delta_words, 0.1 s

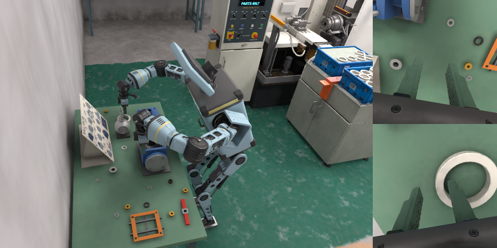R -355 1307 1724, 0 100 0, 27 0 -96, 36. L -148 1084 1105, -1 100 0, 27 1 -96, 33. Base. Camera 1357, 5 63 78, 100 -8 0

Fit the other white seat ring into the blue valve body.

R left 6 down 8 near 4 L right 0
